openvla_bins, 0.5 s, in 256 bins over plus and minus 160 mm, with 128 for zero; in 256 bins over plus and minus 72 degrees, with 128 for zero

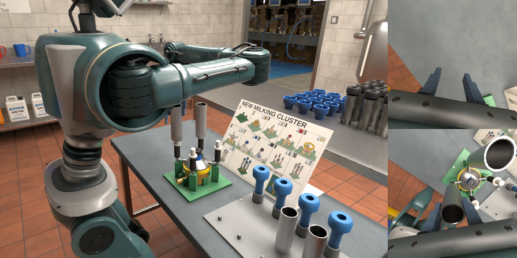R -63 -63 942, -1 92 40, 99 5 -10, 42. L -159 -37 1244, -1 92 40, 100 4 -8, 46. Base. Camera 601, 1 -92 -40

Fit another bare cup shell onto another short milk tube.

128 139 133 128 128 128 74 128 128 128 128 128 128 108 128 128 128
